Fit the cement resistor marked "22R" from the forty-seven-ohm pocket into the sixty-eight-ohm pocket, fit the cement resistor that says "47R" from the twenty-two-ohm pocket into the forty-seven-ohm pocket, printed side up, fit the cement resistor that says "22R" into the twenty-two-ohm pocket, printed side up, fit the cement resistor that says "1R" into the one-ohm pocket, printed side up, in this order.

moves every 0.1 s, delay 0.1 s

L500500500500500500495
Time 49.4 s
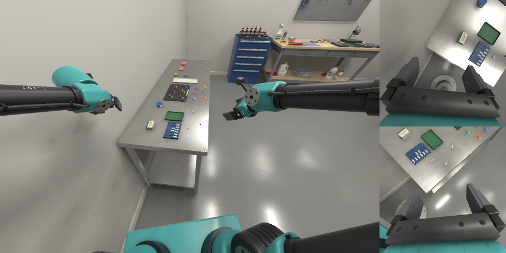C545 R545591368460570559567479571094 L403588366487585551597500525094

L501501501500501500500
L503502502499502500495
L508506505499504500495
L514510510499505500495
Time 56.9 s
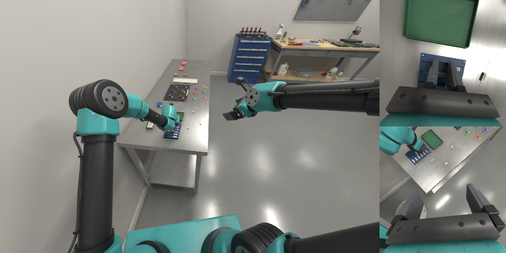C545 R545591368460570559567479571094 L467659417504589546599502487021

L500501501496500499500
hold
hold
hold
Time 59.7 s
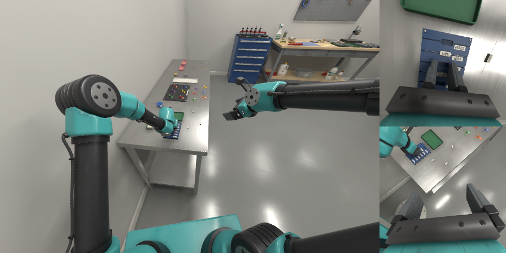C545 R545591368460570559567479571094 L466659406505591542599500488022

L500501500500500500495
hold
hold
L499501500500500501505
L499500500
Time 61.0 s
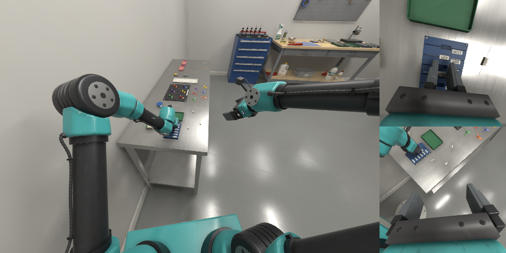C545 R545591368460570559567479571094 L466656408503588548599504488021

L502500507506500501500
hold
L500501501502500500500
hold
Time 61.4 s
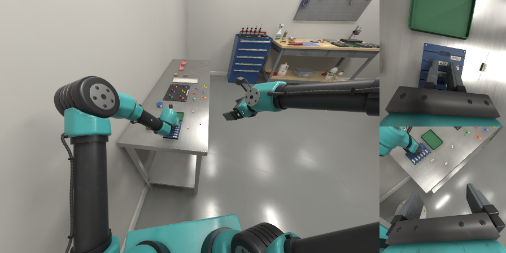C545 R545591368460570559567479571094 L466656411501584554599506488021

L499501500500500500500
hold
hold
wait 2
L501502500
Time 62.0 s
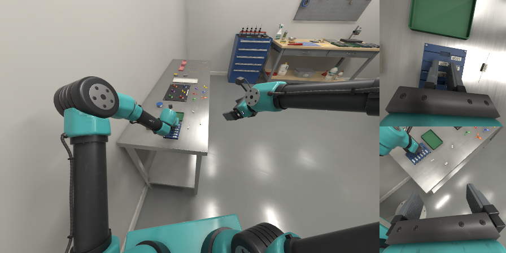C545 R545591368460570559567479571094 L466657411502584555599506488021

L501503500
L500503500
L500502499
L501502499499500500500
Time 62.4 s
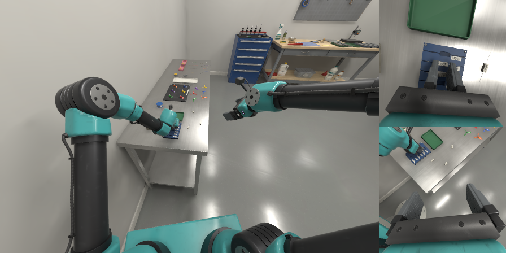C545 R545591368460570559567479571094 L466657411501584555599506488021

L501503500497500499500
L500504501494500498500
L499504502491500498500
L499503502492500498500
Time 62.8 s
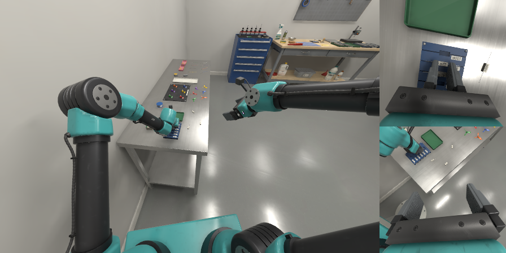C545 R545591368460570559567479571094 L466659411504588547599502488021

L500502501494500499500
L500502500496500499500
hold
hold
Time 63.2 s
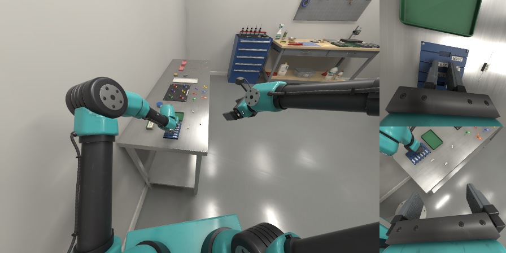C545 R545591368460570559567479571094 L466659411506591541599500487021

L500501500
L500501500500500500510
L500501500500500500509
hold
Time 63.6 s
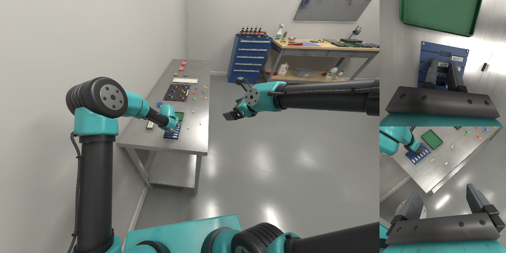C545 R545591368460570559567479571094 L466660411505591541599500487031

hold
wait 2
L501498502
L501495505
L501496510
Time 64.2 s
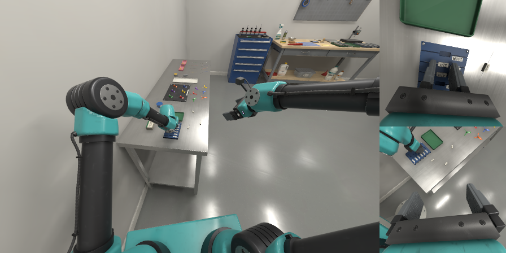C545 R545591368460570559567479571094 L466659412506591541599500487030

L501499513
L501502511
L501503507
L500503503
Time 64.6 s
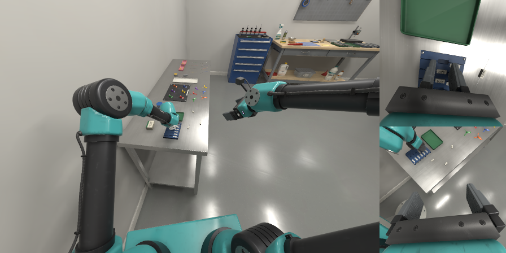C545 R545591368460570559567479571094 L467659416506591541599500487030

L500502501
hold
hold
L500501501500500500495
hold
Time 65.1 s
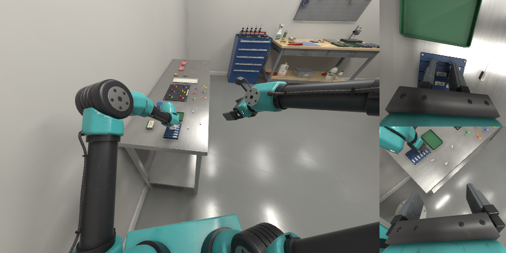C545 R545591368460570559567479571094 L467659417505591541599500488030

hold
L500501500501500500495
hold
L500501500500500500495
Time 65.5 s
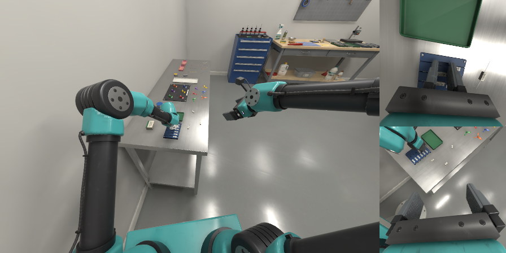C545 R545591368460570559567479571094 L467659417505591542599500488022

hold
hold
L500500500
L500499500
L500497500
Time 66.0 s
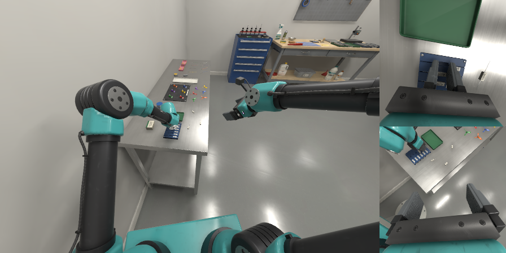C545 R545591368460570559567479571094 L467659417505591542599500487021

L500494500
L499493498501499500500
L499493495503500501500
L498494488505500502500
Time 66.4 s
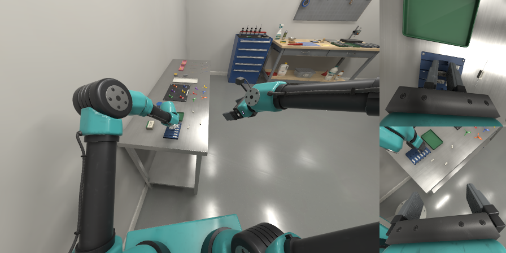C545 R545591368460570559567479571094 L467656416504590544599501488021

L498496481506500501500
L498498478506500501500
L498501479505500501500
L499502485504501501500
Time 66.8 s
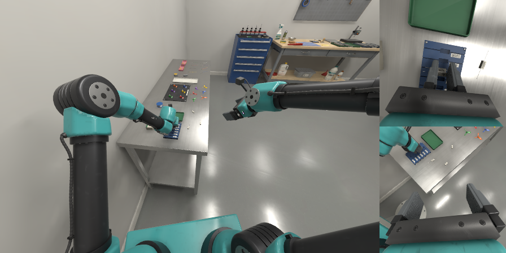C545 R545591368460570559567479571094 L466655407502586551599505489021

L500503492503501500500
L499503497502500500500
L499502499
hold
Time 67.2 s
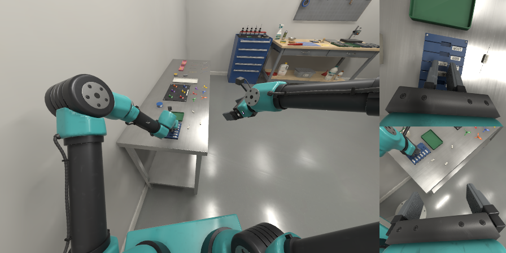C545 R545591368460570559567479571094 L466656405502584554599506488021

hold
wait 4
L500502500
L500503500
L500503500
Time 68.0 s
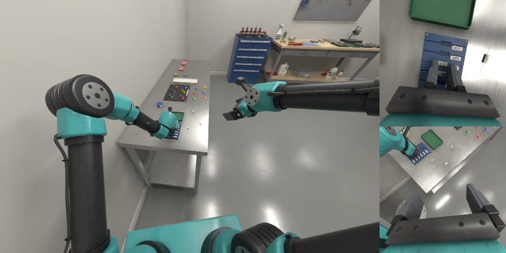C545 R545591368460570559567479571094 L466657405502584554599506488021

L501502499
L501502499499500500500
L500502500497500499500
L500503501494500498500
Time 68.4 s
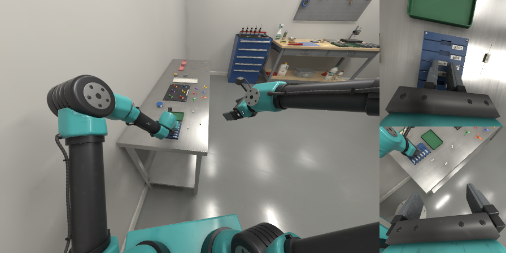C545 R545591368460570559567479571094 L466658405502585552599505488021

L500504502491500498500
L500504502492500498500
L500503501494500499500
L500502500497500499500
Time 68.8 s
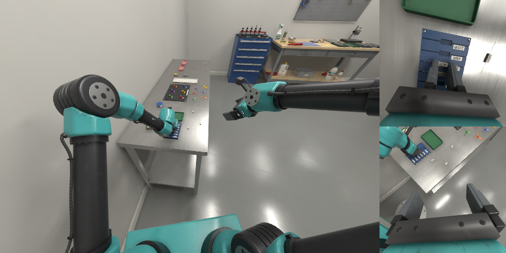C545 R545591368460570559567479571094 L466659405505590542599500487021

hold
hold
L500501500499500500510
L500501500499500500509
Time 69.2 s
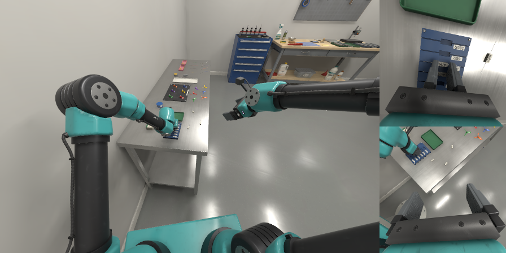C545 R545591368460570559567479571094 L466659405505591541599500487024

hold
L499501500
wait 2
R499501502499501500495 L499499500
R497503506497501499500 L499496500
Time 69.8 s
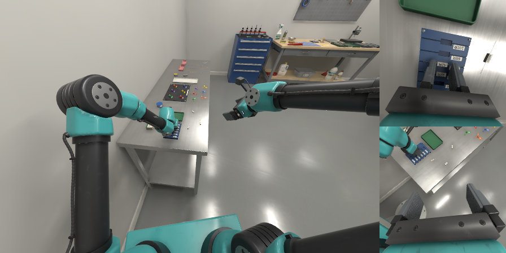C545 R545591368460570559567479571094 L466659405505591541599500488030

R494506513496502499495 L497489498500498500500
R491509520496502499500 L494482496500496500500
R487512527496502499495 L486476491500495500500
R483515534496502499500 L478472485500494500500
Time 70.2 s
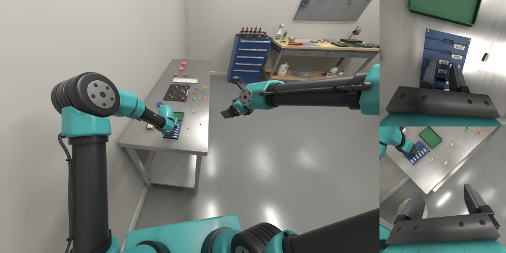C545 R542594374463574556569482570080 L464654404504591541600500491030

R480519539496503499495 L469470479500494500500
R479521542496503500500 L465470475500494501500
R479521544496502500495 L462472473500494501500
R479521544497502499500 L460473472500494500500
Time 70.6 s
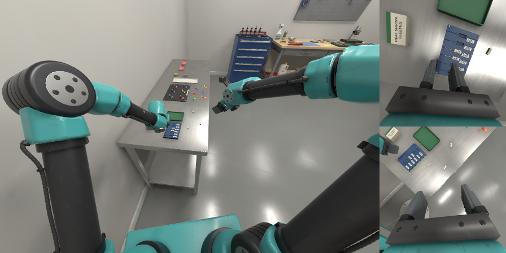C545 R533603392465578552571486569070 L450641395500591542600500500030

R479522543497502499495 L459475471500494500500
R479522543497502499500 L460476471500495500500
R479523544497502499495 L459478472499495500500
R479523543497502500500 L459478472499494500500
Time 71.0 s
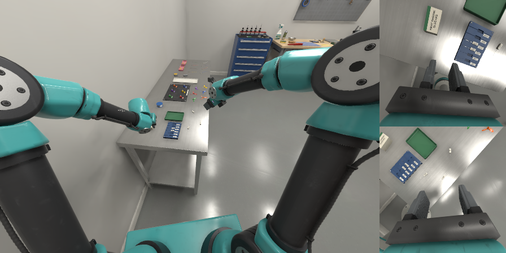C545 R524612411468581548573489568060 L433630382497591542600500508030

R480524542497502500495 L463481474500494500500
R479524543497502499500 L467484476500494500500
R479525542497502499495 L473487481499494500500
R480526541497502500500 L479490485499495500500
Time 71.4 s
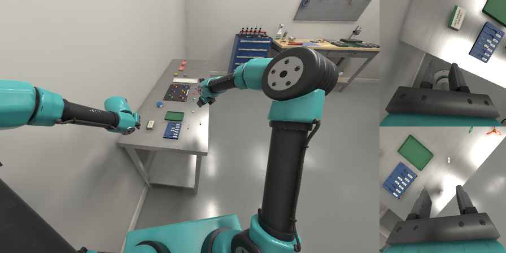C545 R515623429469584545575492566050 L417622371493591542598499517030

R480528542497502500495 L486494490500495501500
R481528540497502499500 L493497495500496501500
R482528537497502499495 L497499499
R484527533497502500500
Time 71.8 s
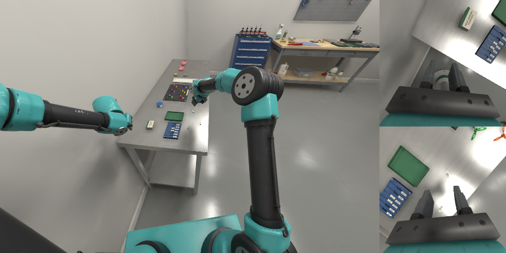C545 R506636446471587541576495564040 L412620367490591541597500524030

R487527528497502500495
R489525523497502500500
R493521516497502500495
R495519510497501499500
